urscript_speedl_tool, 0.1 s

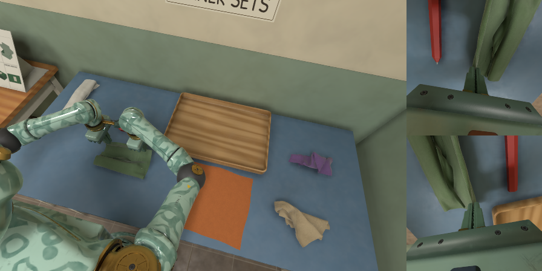R -217 796 424, 0 100 0, 24 0 97, 2. L -378 796 458, 1 100 1, -23 1 -97, 2. Base. Camera 874, 4 85 53, 100 -5 0

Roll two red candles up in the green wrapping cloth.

speedl(in_tool([0.004, -0.054, -0.050, 0.00, 0.00, 0.00]), a=5) # right
rq_move(255) # right
speedl(in_tool([-0.002, 0.049, -0.048, 0.00, 0.00, 0.00]), a=5) # left
rq_move(255) # left
set_base([0.000, 0.000, 0.00])
